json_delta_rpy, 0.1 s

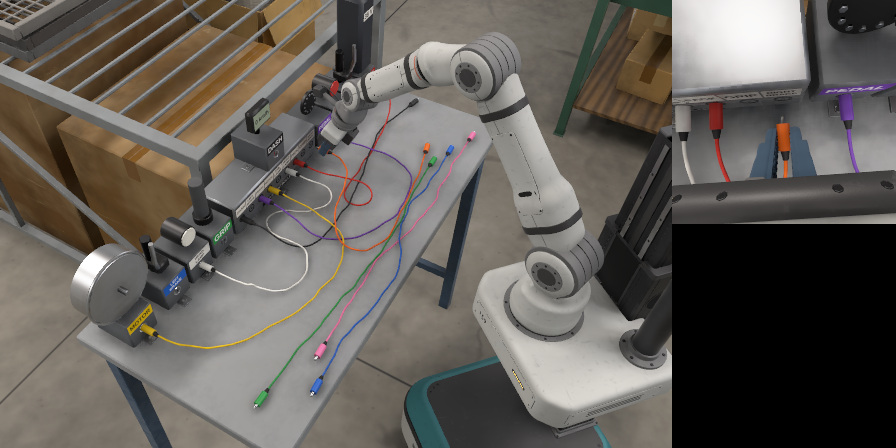R 361 -572 888, 28 -32 -91, -74 -67 0, 12. Base. Camera 711 588 1956, -21 -63 -75, -95 31 0

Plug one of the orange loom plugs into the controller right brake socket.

{"arm": {"position": {"x": 2.8, "y": -2.7, "z": -0.3}, "rotation": {"roll": 0.1, "pitch": 0.2, "yaw": 0.0}, "grip": 0.00}}
